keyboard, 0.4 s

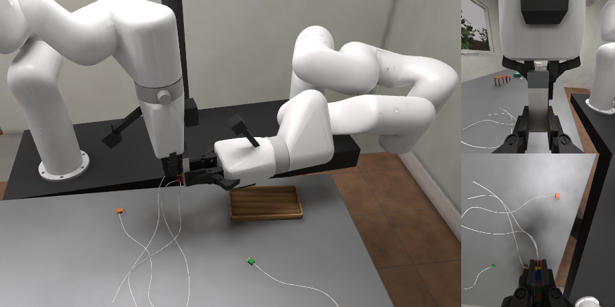R -110 471 563, 2 100 1, -30 -1 95, 8. L -66 502 572, -95 0 -31, -31 0 95, 24. Camera 1420, 0 62 78, 100 0 0

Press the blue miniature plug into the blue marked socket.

R> a4 f1 s1 x2 L> x24
